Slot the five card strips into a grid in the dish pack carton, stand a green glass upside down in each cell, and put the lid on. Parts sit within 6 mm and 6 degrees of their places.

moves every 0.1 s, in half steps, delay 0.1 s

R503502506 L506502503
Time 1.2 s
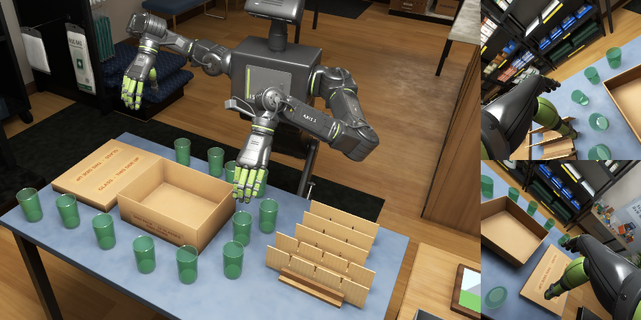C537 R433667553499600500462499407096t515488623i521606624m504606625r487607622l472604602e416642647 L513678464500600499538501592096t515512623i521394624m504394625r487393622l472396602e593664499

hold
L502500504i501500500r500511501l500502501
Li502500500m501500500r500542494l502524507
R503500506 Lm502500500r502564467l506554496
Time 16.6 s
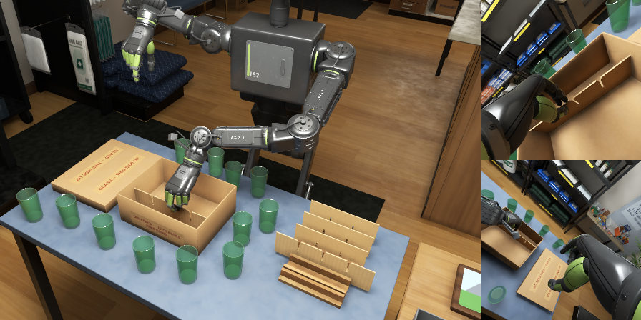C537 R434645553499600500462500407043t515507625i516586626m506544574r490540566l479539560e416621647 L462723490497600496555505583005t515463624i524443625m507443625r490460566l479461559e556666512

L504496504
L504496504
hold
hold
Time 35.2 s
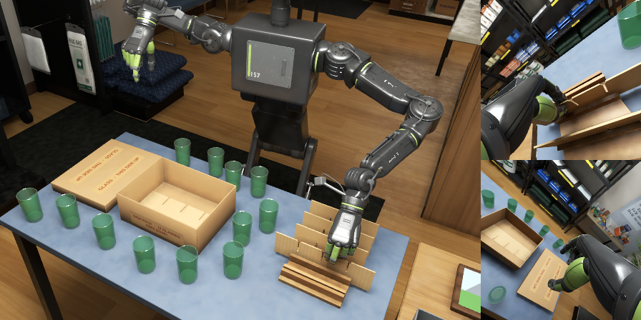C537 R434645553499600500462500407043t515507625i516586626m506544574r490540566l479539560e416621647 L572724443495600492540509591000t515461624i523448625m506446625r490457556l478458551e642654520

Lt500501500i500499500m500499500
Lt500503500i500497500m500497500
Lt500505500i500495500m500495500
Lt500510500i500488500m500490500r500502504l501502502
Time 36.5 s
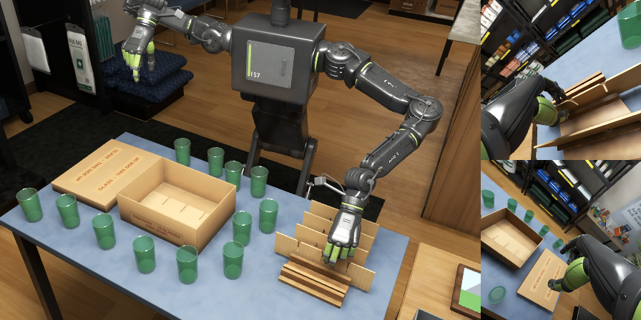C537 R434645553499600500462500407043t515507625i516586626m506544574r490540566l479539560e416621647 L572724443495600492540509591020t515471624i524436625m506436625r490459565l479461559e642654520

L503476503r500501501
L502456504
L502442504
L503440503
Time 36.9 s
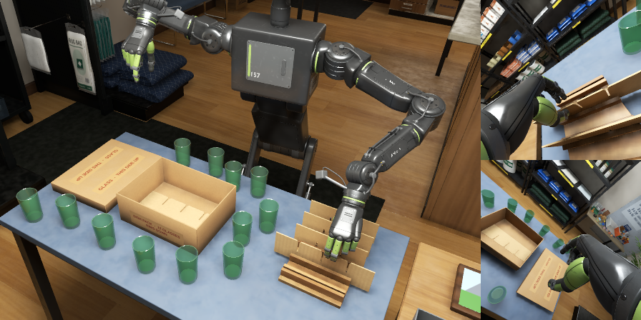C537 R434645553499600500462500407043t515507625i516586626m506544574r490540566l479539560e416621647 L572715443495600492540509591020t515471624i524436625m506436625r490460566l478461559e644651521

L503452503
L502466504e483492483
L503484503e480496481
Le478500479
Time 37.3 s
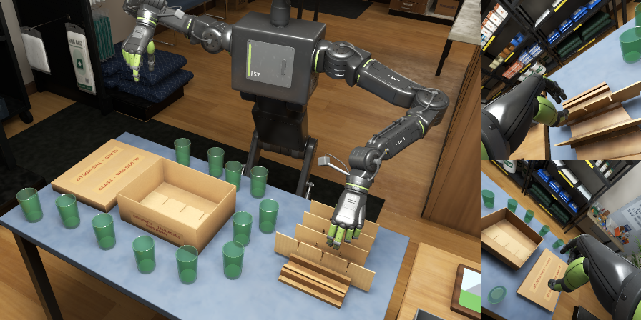C537 R434645553499600500462499407043t515507625i516586626m506544574r490540566l479539560e416621647 L572706443495600492540509591020t515471624i524436625m506436625r490460566l478461559e645647522

hold
hold
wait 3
L503504503
hold
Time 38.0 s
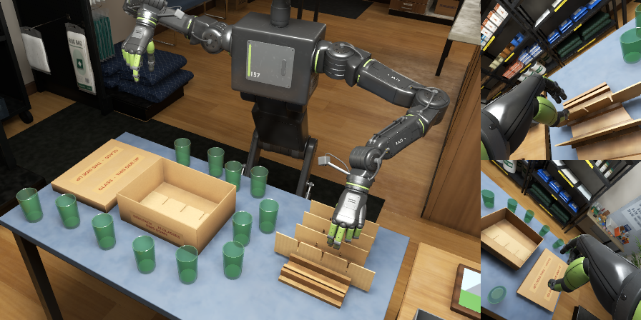C537 R434645553499600500462500407043t515507625i516586626m506544574r490540566l479539560e416621647 L572707443495600492540509591020t515471624i524436625m506436625r490460566l478461559e645647522

hold
hold
B504498503
B514493509
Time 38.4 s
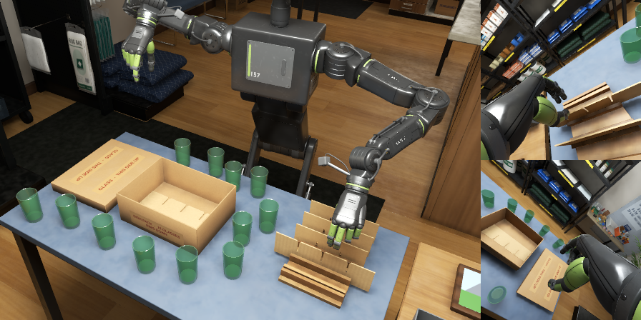C537 R434645553499600500463499407043t515507625i516586626m506544574r490540566l479539560e415621646 L573707443495600492540509591020t515471624i524436625m506436625r490460566l478461559e645647522

B525487517
L494504497500500500500 B532484520
B529485518
B517491510
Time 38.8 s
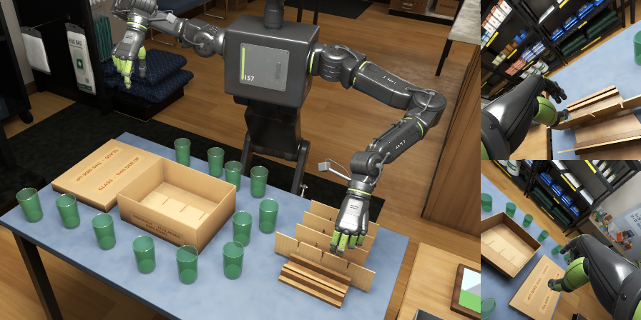C537 R426646537500600500468500405043t515507625i516586626m506544574r490540566l479539560e404621631 L571708435496600492535509593020t515471624i524436625m506436625r490460566l478461559e639647518

hold
hold
hold
R502500507
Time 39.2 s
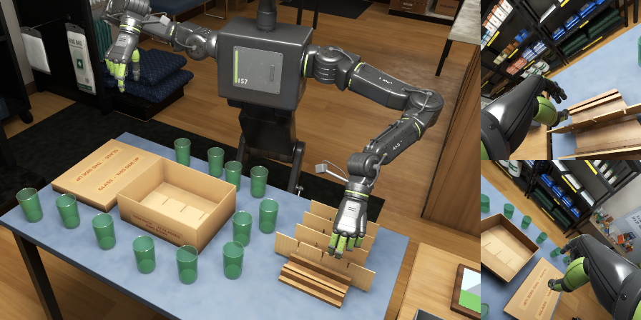C537 R428644538499600499468499405043t515507625i516586626m506544574r490540566l479539560e402622630 L573706437495599491534510593020t515471624i524436625m506436625r490460566l478461559e640647520

L490508493
hold
hold
hold
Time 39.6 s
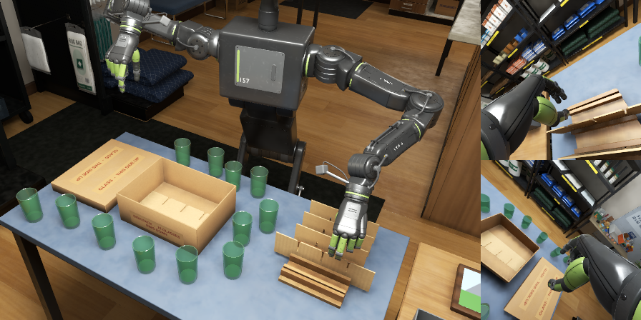C537 R426645536499600500468500405043t515507625i516586626m506544574r490540566l479539560e403621629 L571707435496600492535509593020t515471624i524436625m506436625r490460566l478461559e639647518

hold
R503500511 L502500507
Rt500499500i500501500m500500501
Rt500495501i502506501m500501514
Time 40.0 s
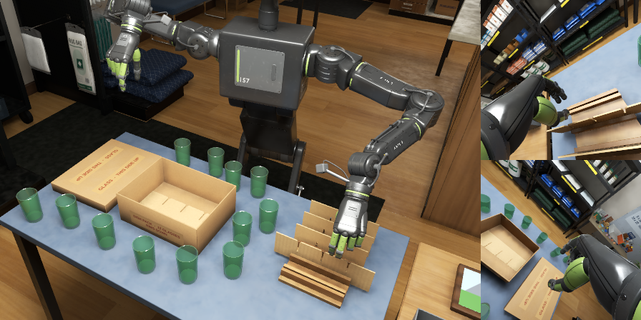C537 R427645537499600500468499405043t515507625i516587626m506544574r490540566l479539560e402622629 L571707436495600491534510593020t515471624i524436625m506436625r490460566l478461559e639647519

Rt500488500i505511501m499512535 L500502503
Rt500484499i506513500m499542547
Rt500486498i506513498m500555535
Rm502549516
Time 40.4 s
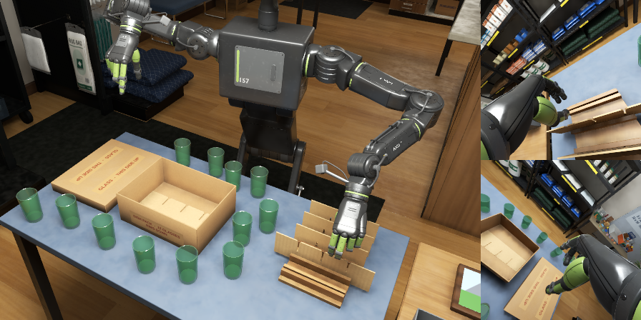C537 R426645537499600500468500405084t515491624i522602626m505579623r490540566l479539560e402622629 L571707436495600491535510593020t515471624i524436625m506436625r490460566l478461559e639647519

Rm501528502
hold
hold
hold
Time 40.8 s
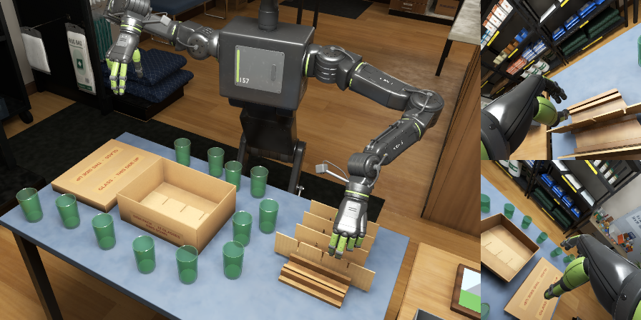C537 R426645537499600500468500405096t515488623i523606624m506606625r490540566l479539560e402622629 L571707436495600491534510593020t515471624i524436625m506436625r490460566l478461559e639647519

hold
R499502507500502497500
R495504509500508492500
R490506510500514486500
R488508510499522480500
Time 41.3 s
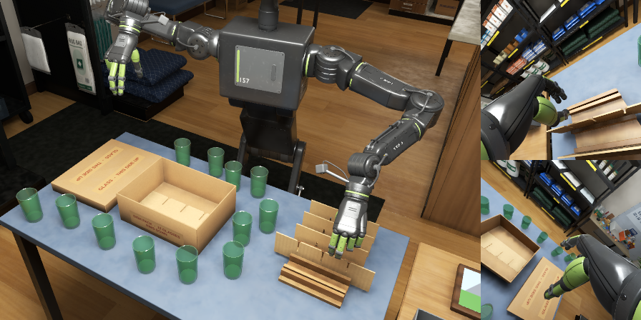C537 R425646537505600499463501407096t515488623i523606624m506607625r490540566l479539560e402624629 L571707436495600491535510593020t515471624i524436625m506436625r490460566l478461559e639647519

R486512512499528475500
R482516510499532469500
R480520509499538463500e499502499
R480524509502542458500e499504499
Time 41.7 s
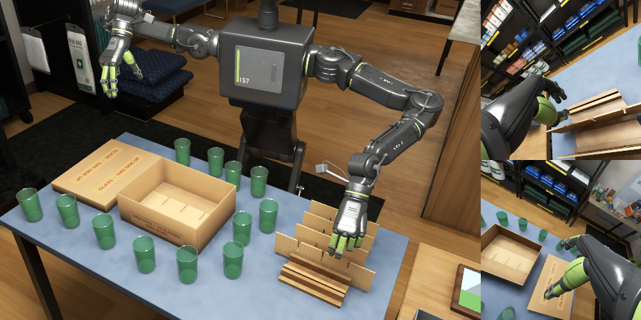C537 R423648537524597496446510416096t515488623i523606624m506607625r490540566l479539560e401631629 L571707436495600491535510593020t515471624i524436625m506436625r490460566l478461559e639647519

R480528509503546453500e498508496
R483536506506548450500e500510497
R486540503508550447500e497512494
R490546499513554443500e498518490
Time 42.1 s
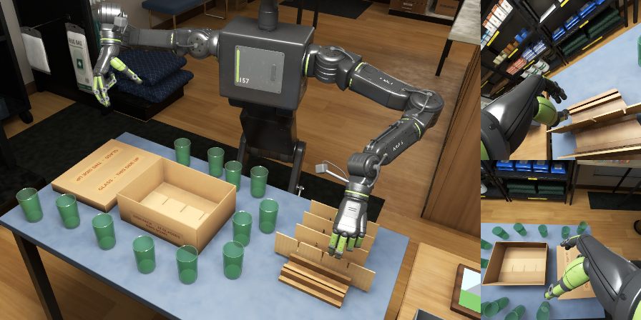C537 R420653535554583484428536441096t515488623i523606624m506607625r490540566l479539560e400644626 L571707436495600491535510593020t515471624i524436625m506436625r490460566l478461559e639647519

R494550494517556442500e499524480
R500556492524554440500e499522475
R508562486528554441500e496510472
R514552480530552443500e492488471
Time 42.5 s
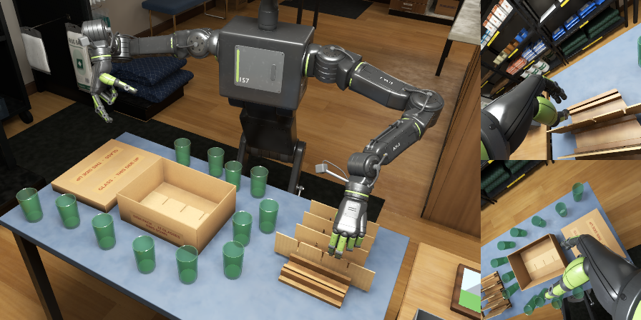C537 R420663528577553463439578484096t515488623i523606624m506607625r490540566l479539560e400653623 L571707436495600491534510593020t515471624i524436625m506436625r490460566l478461559e639647519

R522562474537552444500e494516445
R530564468543550449500e502568405
R546560458548544455500e507586382
R553556456554540460500e512568377
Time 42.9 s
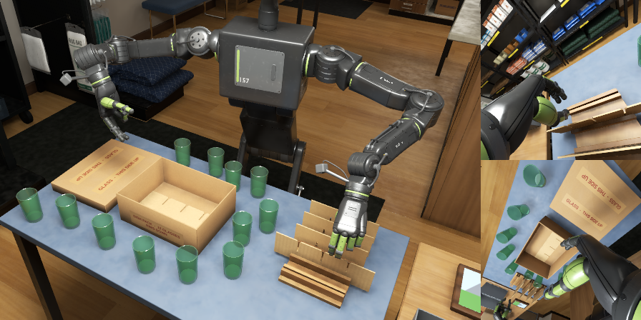C537 R427675518578536448476593529096t515488623i524606624m506607625r490540566l479539560e399657613 L571707436496600491534510593020t515471624i524436625m506436625r490460566l478461559e639647519

R558552462559536467500e517550381
R564546467560534474500e521536382
R566540471562532484500e525524383
R563536474562530493500e529512385
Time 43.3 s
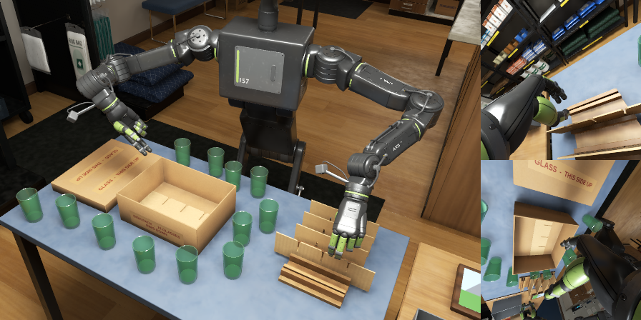C537 R440686509572546448506571570096t515488623i524606624m506607625r490540566l479539560e402664593 L571707436496600491534510593020t515471624i524436625m506436625r490460566l478461559e639647519

R560530480562528501500e534502386
R556524484560526510500e538496390
R552516489556524517500e540484394
R546512492551522521500e543478400
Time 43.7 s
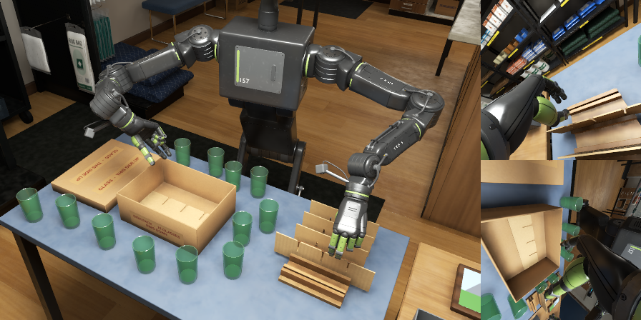C537 R452692505559571462519534592096t515488623i524606624m506607625r490540566l479539560e407662575 L571707436495600491534510593020t515471624i524436625m506436625r490460566l478461559e639647519

R540506496547522526500e544474407
R533502501543522527500e546474414
R527498501538522530500e546472422
R518494501532520533500e546474431
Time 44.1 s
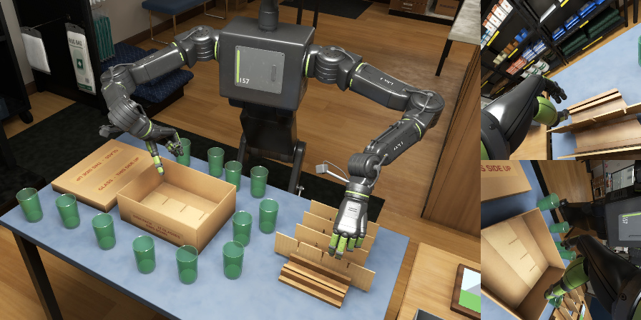C537 R459693505536591482530507595096t515488623i524606624m506607625r490540566l479539560e413655562 L571707436495600492534510593020t515471624i524436625m506436625r490460566l478461559e639647519

R514492502528518532500e545472438
R513492504523516528500e545474441
R509492503518514525500e541478451
R506492503513512524500e540482455
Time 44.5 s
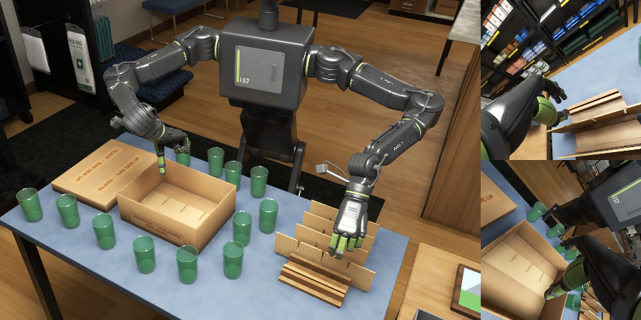C537 R460691505513599496542498591096t515488623i524606624m506607625r490540566l479539560e418649554 L572707436495600491534510593020t515471624i524436625m506436625r490460566l478461559e639647519

R504492504510510518500e536486462
R503494506507508513500e533490465
R502496504505504510500
hold
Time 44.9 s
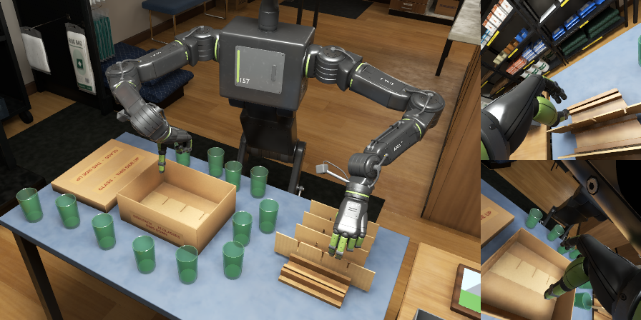C537 R461690505502600502547497588096t515488623i524606624m506607625r490540566l479539560e420647551 L572707436495600491534510593020t515471624i524436625m506436625r490460566l478461559e639647519

hold
R500504506t500502501i500498501m500499500
R500512506t500507501i500492501m500495500
R499524504e522502480
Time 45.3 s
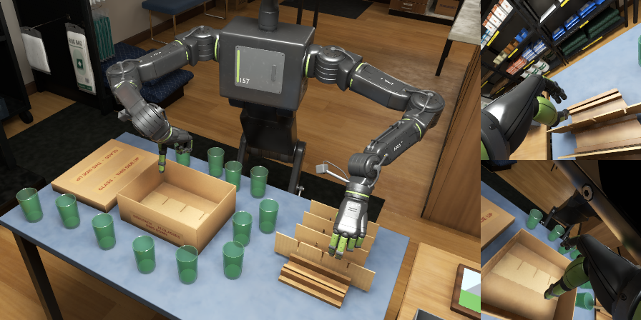C537 R461691505501600502547497588096t515490624i523603625m506605625r490540566l479539560e421647550 L572707436495600491534510593020t515471624i524436625m506436625r490460566l478461559e639647519

R497542506m500495500e519496483
R496556504t500501501i501500500m500499500e522496480
R496562504t500509502i500496501m500495500r500500499l500500499e526500475
R499560504499502499500t500501500i500500501m500497500r500501500l501500500e526512478
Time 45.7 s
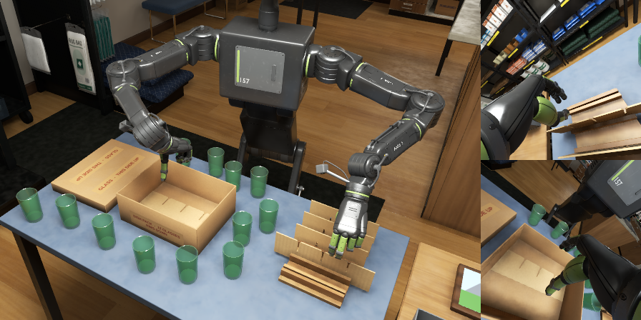C537 R460702505501600503547497588088t515497626i524598626m506600625r490540566l478539559e421645550 L572707436495600491534510593020t515471624i524436625m506436625r490460566l478461559e639647519

R499546504t500506501i499495501m500495500r500500499l500500499e526520478
R497532506t500495498i500502499m501500500r500500501l500500501
R499516507
hold
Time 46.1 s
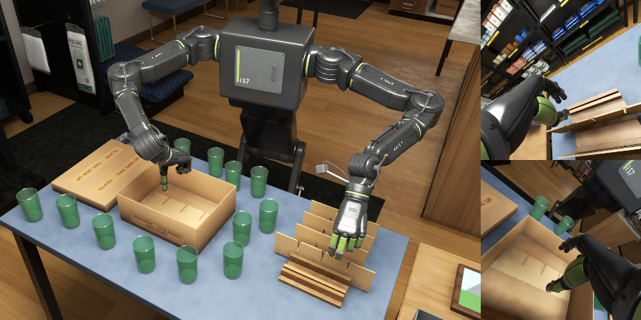C537 R460709505502600502548497588085t516497625i523597625m507598625r490540566l478539560e421647550 L571707436495600492535510593020t515471624i524436625m506436625r490460566l478461559e639647519

Rm500501500
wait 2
R499502504
R503504503500498500500
R511508500
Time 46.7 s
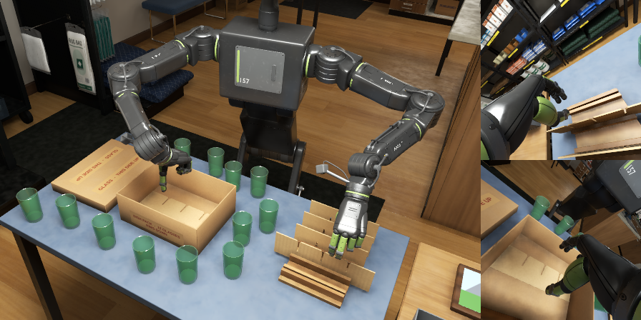C537 R460709505502600502548497588088t515495624i524598625m507598625r490540566l478539560e422647550 L572707436495600491534510593020t515471624i524436625m506436625r490460566l478461559e639647519

R516520498499498501500
R514534500499496501500
R509544503
R503552503
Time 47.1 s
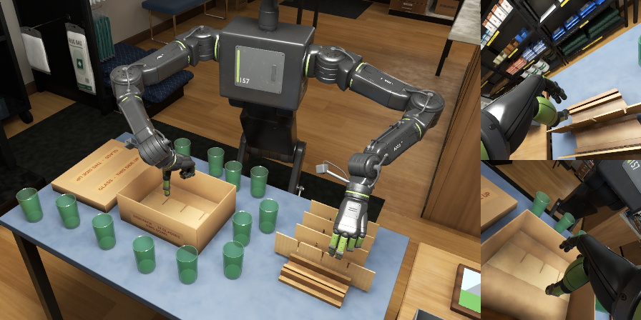C537 R463714503501600502546497589088t515495624i524598625m507598625r490540566l478539560e425651548 L572707436495600491534510593020t515471624i524436625m506436625r490460566l478461559e639647519

R500554506
R499556507
R499556507
R499554507
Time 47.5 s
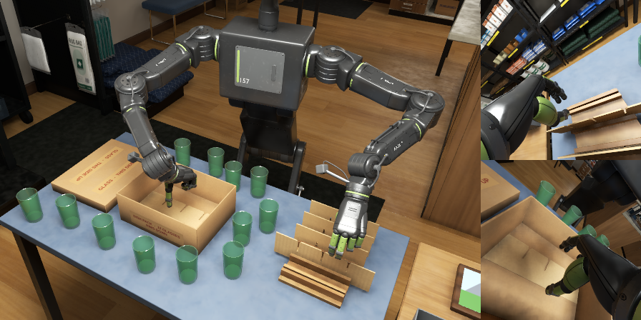C537 R463725503501600502546497589088t515495624i524598625m507598625r490540566l478539560e427655547 L571707436495600491534510593020t515471624i524436625m506436625r490460566l478461559e639647519

R499552507
R500550506
R499540507
R499528507
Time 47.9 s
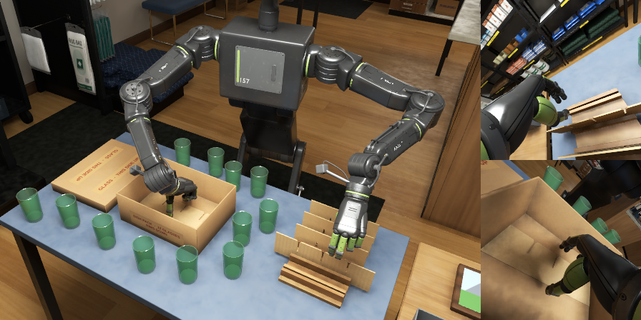C537 R463736503502600502546497589088t515495624i524598625m507598625r490540566l478539560e430661546 L572707436495600491535510593020t515471624i524436625m506436625r490460566l478461559e639647519

R500514506
R500508506
hold
R499502507
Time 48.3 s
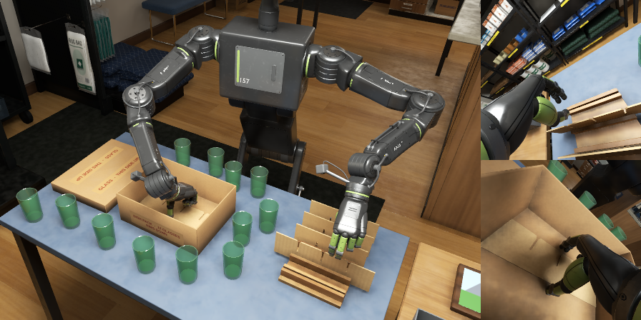C537 R463741503502600502546497589088t515495624i524598625m507598625r490540566l478539560e431663546 L572707436495600491534510593020t515471624i524436625m506436625r490460566l478461559e639647519

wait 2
Rt499501501
R497500506
R494502506
R493502504
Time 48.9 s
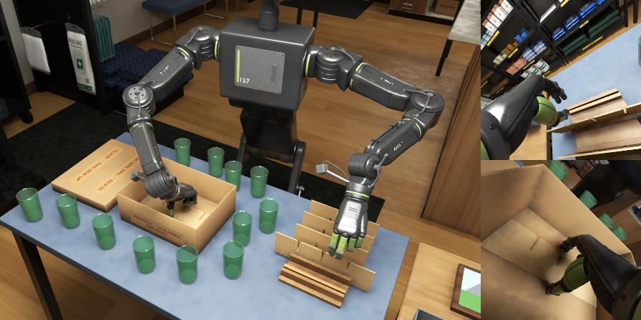C537 R463741503502600502546498589088t515495625i524598625m507598625r490540566l478539560e431663546 L572707436495600491534510593020t515471624i524436625m506436625r490460566l478461559e639647519

hold
Rt501499500
hold
Rt502498499
R499504507
Rt503497499
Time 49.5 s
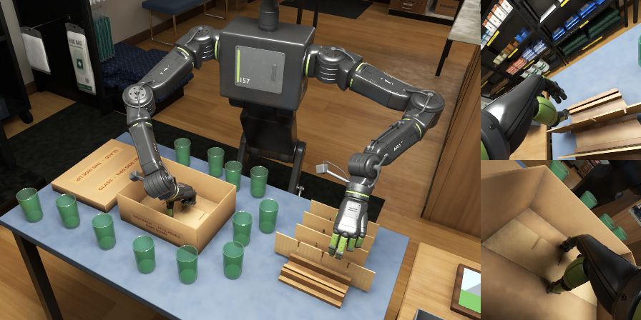C537 R463740503502600502546498589087t514497625i524598625m507598625r490540566l478539560e431663546 L572707436495600491534510593020t515471624i524436625m506436625r490460566l478461559e639647519

R499504507501500501500
hold
R499506507
hold
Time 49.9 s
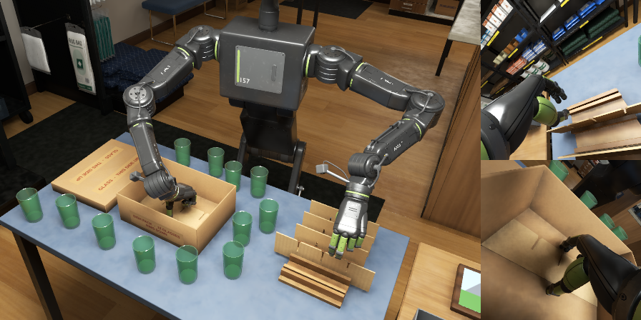C537 R463741503501600502546498589088t515495624i524598625m507598625r490540566l478539560e432663546 L572707436495600491534510593020t515471624i524436625m506436625r490460566l478461559e639647519

hold
hold
Rt502499500
hold
Rm499500500
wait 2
Rt501513500i500487500m500488500
Rt500513500
R499504507t500514500i500488500m500487500
